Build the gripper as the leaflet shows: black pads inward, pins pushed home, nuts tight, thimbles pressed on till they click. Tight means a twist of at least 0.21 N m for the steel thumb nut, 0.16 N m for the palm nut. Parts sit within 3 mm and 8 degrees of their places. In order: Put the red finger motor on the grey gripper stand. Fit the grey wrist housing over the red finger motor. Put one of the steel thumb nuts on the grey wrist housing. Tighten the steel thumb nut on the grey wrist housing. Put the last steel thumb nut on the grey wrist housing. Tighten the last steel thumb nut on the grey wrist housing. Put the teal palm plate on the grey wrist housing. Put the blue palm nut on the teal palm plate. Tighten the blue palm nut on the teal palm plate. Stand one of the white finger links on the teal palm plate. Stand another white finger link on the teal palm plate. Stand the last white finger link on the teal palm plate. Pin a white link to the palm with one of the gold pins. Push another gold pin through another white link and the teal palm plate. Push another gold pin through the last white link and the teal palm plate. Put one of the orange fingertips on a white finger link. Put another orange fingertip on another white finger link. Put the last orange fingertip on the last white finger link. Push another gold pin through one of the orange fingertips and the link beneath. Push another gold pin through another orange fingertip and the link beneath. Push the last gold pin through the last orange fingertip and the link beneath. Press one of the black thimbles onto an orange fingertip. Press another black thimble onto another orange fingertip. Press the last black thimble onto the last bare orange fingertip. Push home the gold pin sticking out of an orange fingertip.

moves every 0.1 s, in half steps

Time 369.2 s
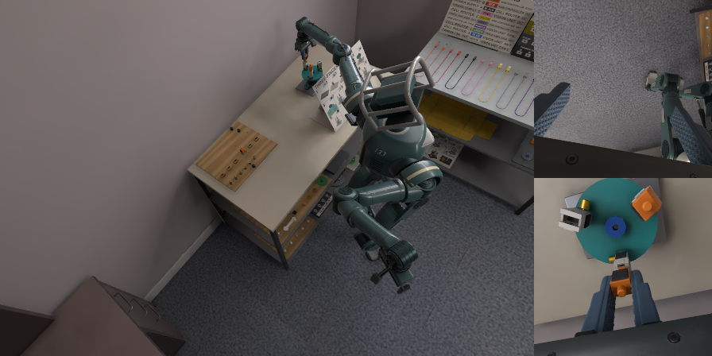C559 R503847649501600501435501424018e546796587 L557800322500600499465501594110e525779382

R497498503
hold
hold
hold
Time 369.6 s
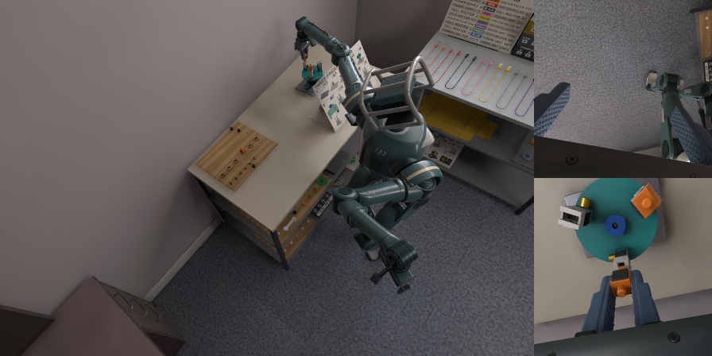C559 R503846649501600501435501424018e544796587 L557800322500600499465501594110e525779382

R502500499
hold
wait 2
R500502500
R500506500
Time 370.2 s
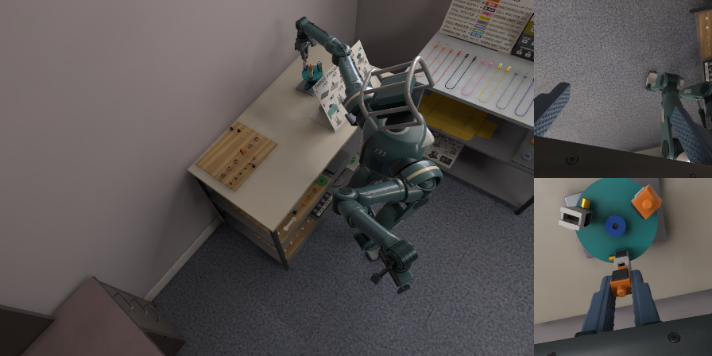C559 R503846649501600501435501424018e545796587 L557800322500600499465501594110e525779382

R500510500
R500512500
R501516502
R501500502
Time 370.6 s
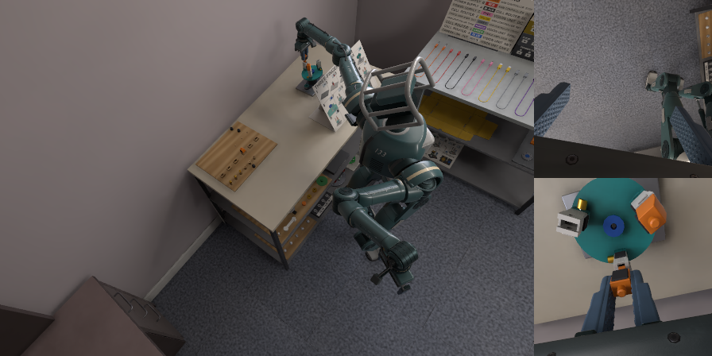C559 R503847649500600501435501424018e545796587 L557800321500600499465501594110e525779382

hold
hold
hold
hold
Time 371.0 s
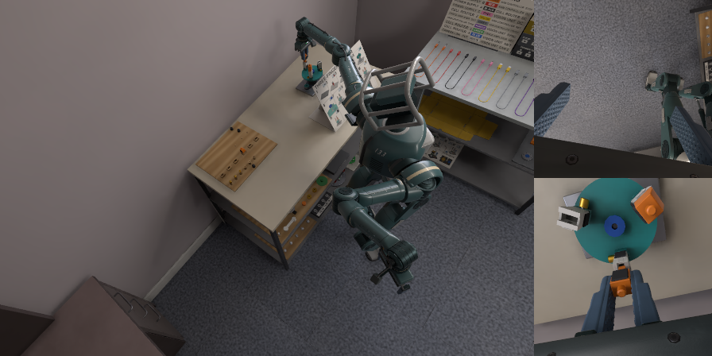C559 R503847649501600501435501424018e545796587 L557800321500600499465501594110e525779382

R501504502
hold
hold
hold
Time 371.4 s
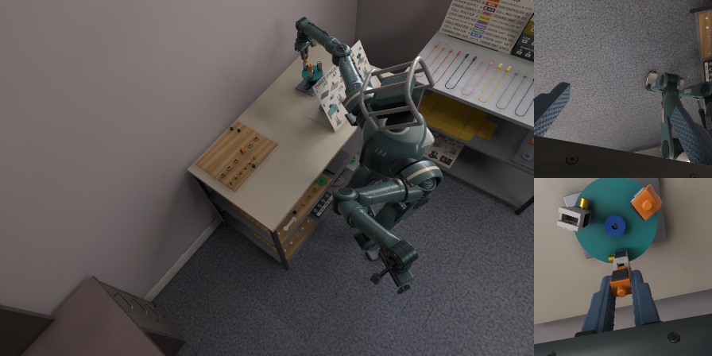C559 R503847649501600501435501424018e545796587 L557800321500600499465501594110e525779382

hold
hold
R501500502
R501496502
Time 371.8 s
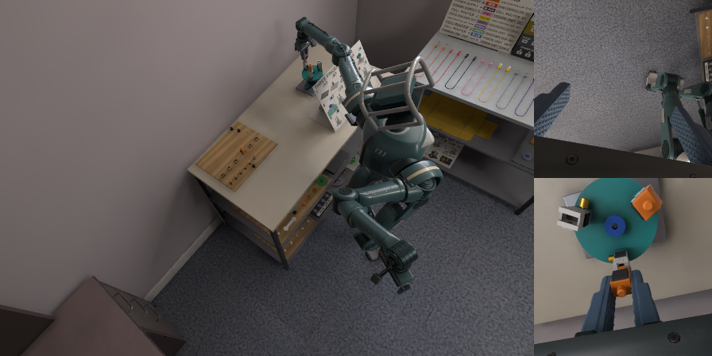C559 R503847649501600501435501424018e544796587 L557800321500600499465501594110e525779382

R500496500
hold
hold
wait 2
R502500499
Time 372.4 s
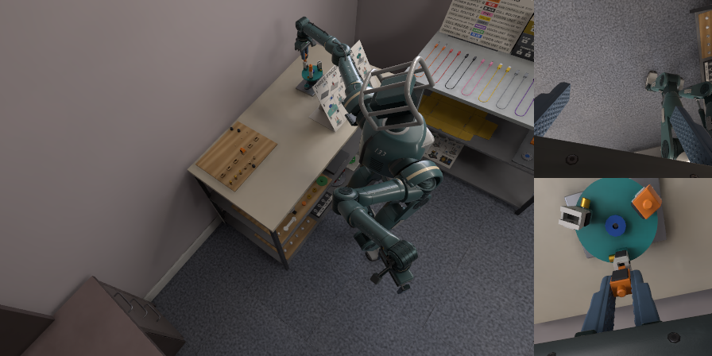C559 R503846649501600501435501424018e544796587 L557800322500600499465501594110e525779382

hold
hold
hold
R500502500
R500506500
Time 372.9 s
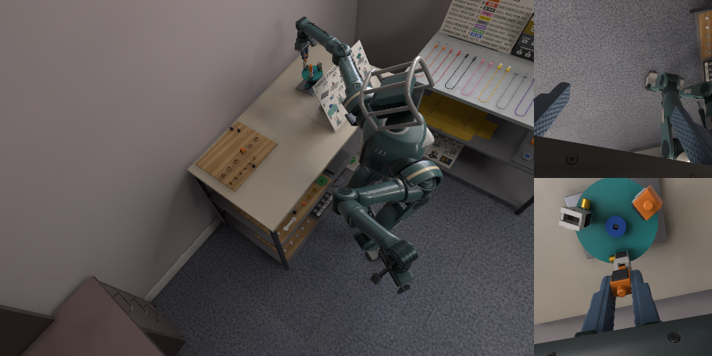C559 R503847649501600501435501424018e545796587 L557800322500600499465501594110e525779382

R500510500
R500512500
R501516502
R503520501
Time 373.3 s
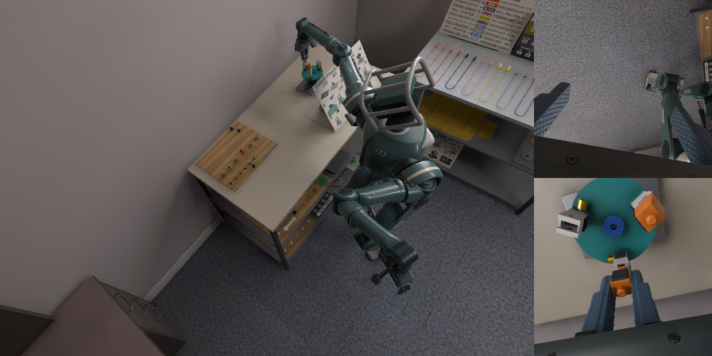C559 R503848648500600501435500424018e545796587 L557800321500600499465501594110e525779382

R501502502
R502500504
hold
hold
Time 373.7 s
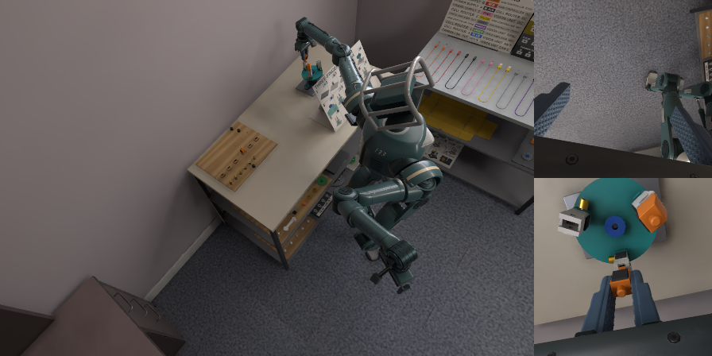C559 R503847649501600501435501424018e545796587 L557800321500600499465501594110e525779382

hold
hold
hold
hold
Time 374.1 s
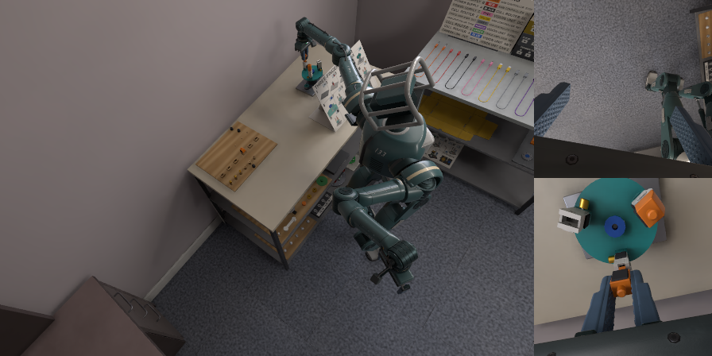C559 R503847649501600501435501424018e545796587 L557800321500600499465501594110e525779382

hold
hold
hold
hold
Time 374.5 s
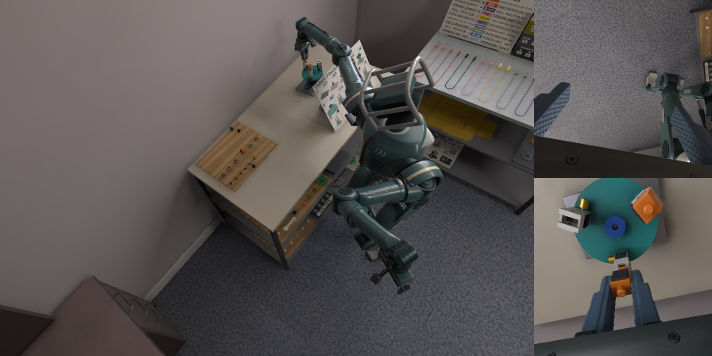C559 R503847649501600501435501424018e545796587 L557800321500600499465501594110e525779382

hold
hold
hold
R503500501
R503496501
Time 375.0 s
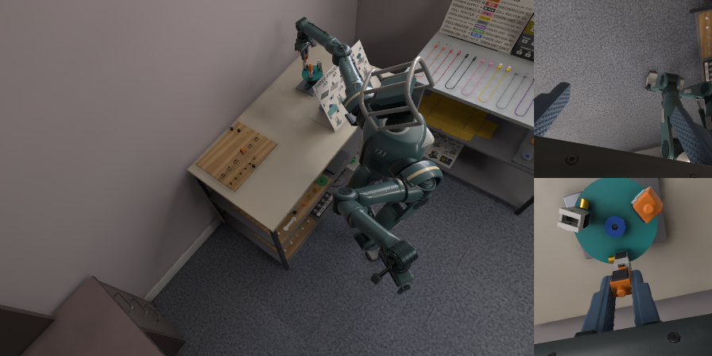C559 R503847649501600501435501424018e545796587 L557800321500600499465501594110e525779382

hold
R500498500
hold
hold
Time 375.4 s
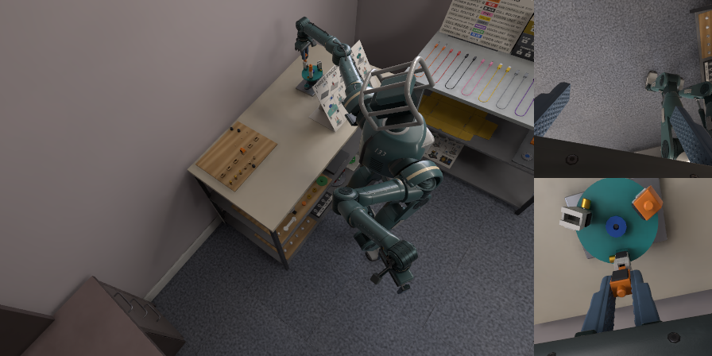C559 R503847649501600501435501424018e545796587 L557800322500600499465501594110e525779382

hold
R498500501499500498500
R498498501
R497498499499500498500
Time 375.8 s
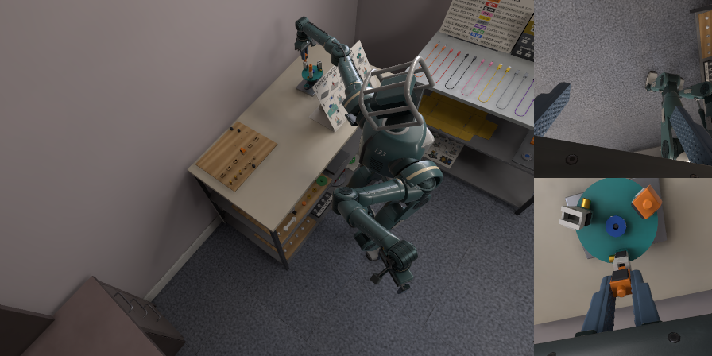C559 R503846649502600500435501424018e544796587 L557800322501600499465501594110e525779382

R500500500499500498500
hold
hold
hold
R502500499502500499500
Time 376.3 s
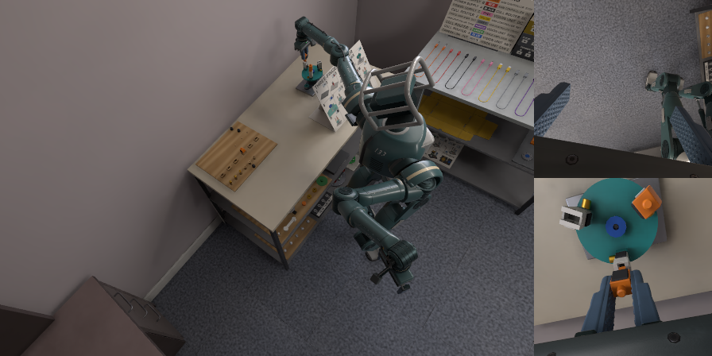C559 R503846649503600500435502424018e542796586 L557800322500600499465501594110e525779382

hold
hold
hold
hold
R500504500
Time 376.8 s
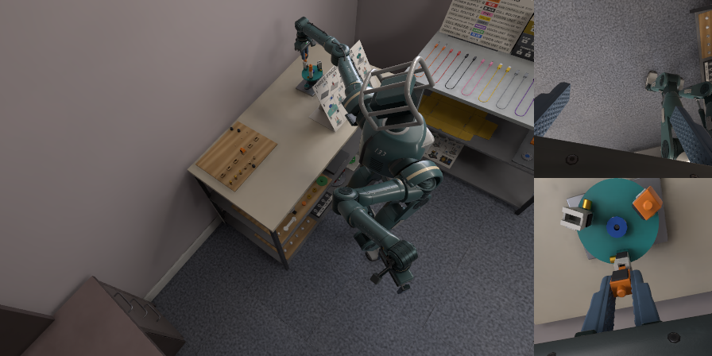C559 R503846649503600501435502424018e544796586 L557800322500600499465501594110e525779382

R500508500
R500512500
R500514500
R501516502
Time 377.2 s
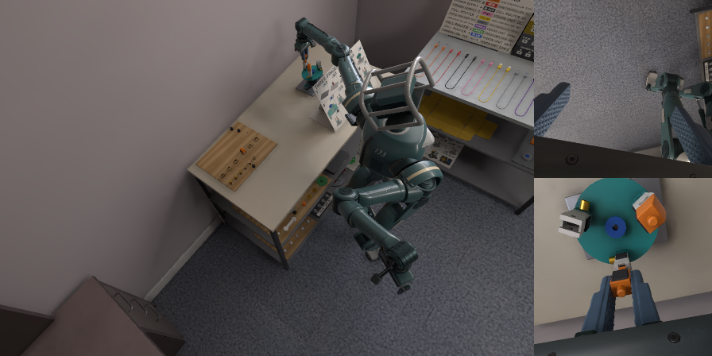C559 R503847649502600501435502424018e544796587 L557800321500600499465501594110e525779382

R499502503500500500500
R501502502499500498500
hold
hold
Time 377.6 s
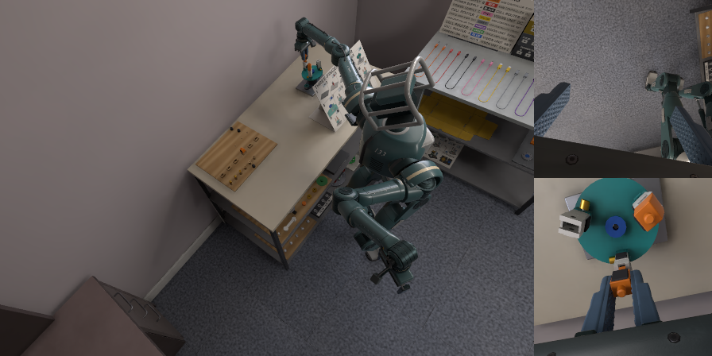C559 R503847649502600500435502424018e544796587 L557800321500600499465501594110e525779382

hold
hold
hold
hold
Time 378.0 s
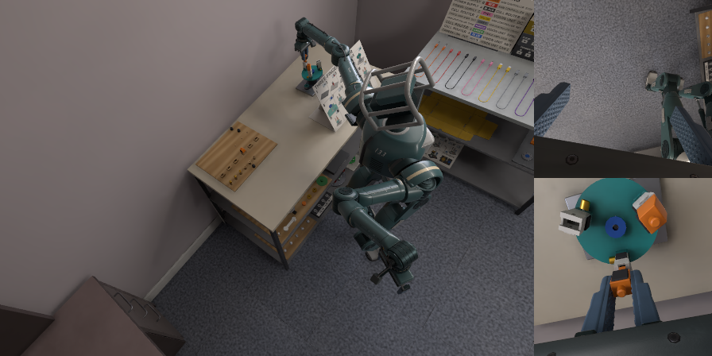C559 R503847649502600500435502424018e544796587 L557800321500600499465501594110e525779382

R503498501
R503496501
R500496500
hold
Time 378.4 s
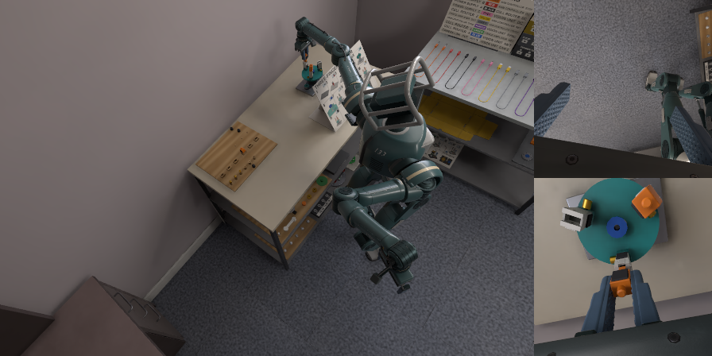C559 R504847649503600500435502424018e544796587 L557800322500600499465501594110e525779382

hold
hold
hold
R501500502
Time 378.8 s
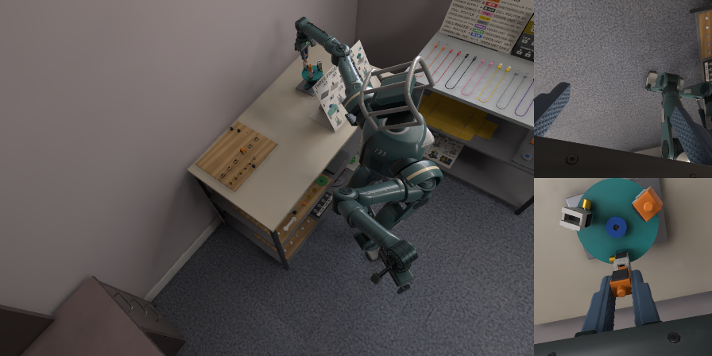C559 R503847649503600500435502424018e544796587 L557800322500600499465501594110e525779382

hold
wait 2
R500502500
R500508500
R500510500
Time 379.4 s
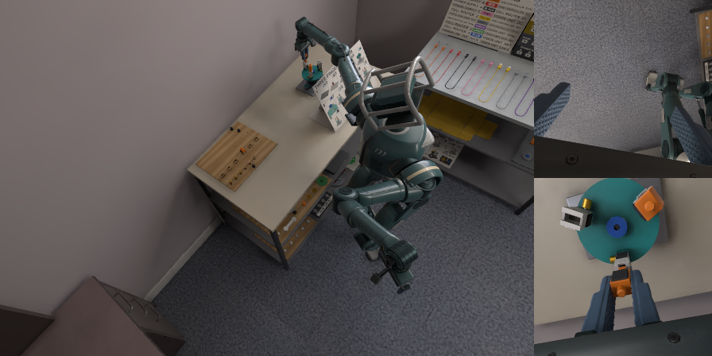C559 R503847649502600501435502424018e544796587 L557800322500600499465501594110e525779382

R501512502
R501516502499500498500
R503520501
R500518500
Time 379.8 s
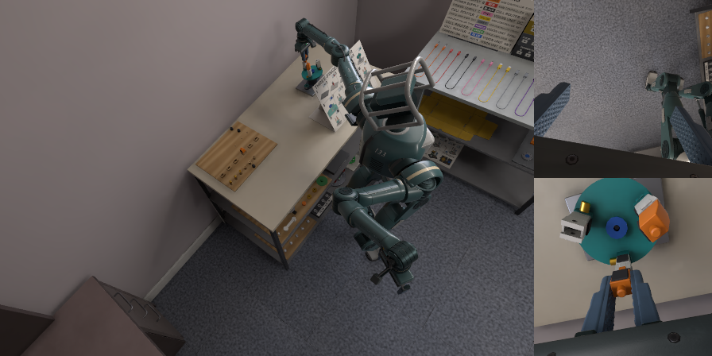C559 R504849649503600500435502424018e543797587 L557800321500600499465501594110e525779382

R499502503
hold
hold
hold
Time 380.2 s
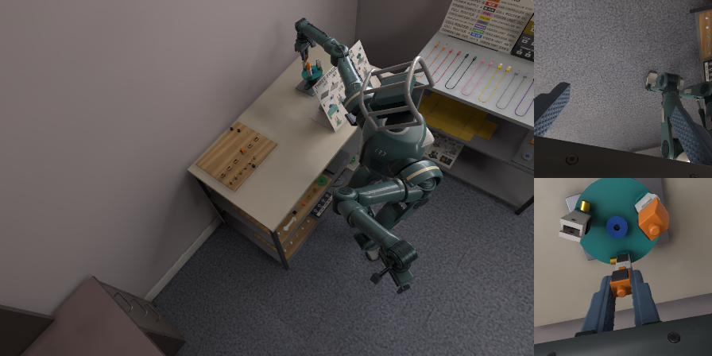C559 R503848649503600500435502424018e543797586 L557800322500600499465501594110e525779382

R500502500
hold
hold
R500498500
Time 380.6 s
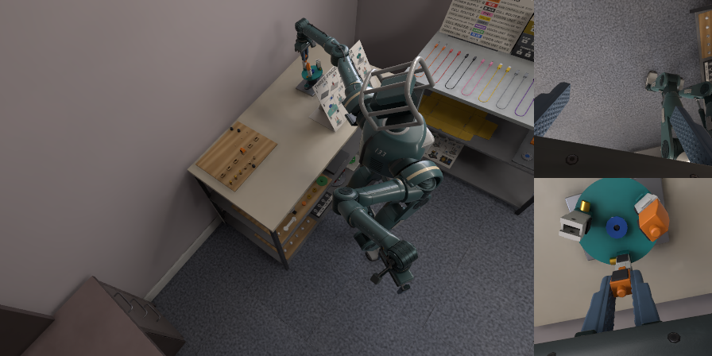C559 R503848649503600500435502424018e543797586 L557800321500600499465501594110e525779382

R500494500
R500492500
R500492500
hold
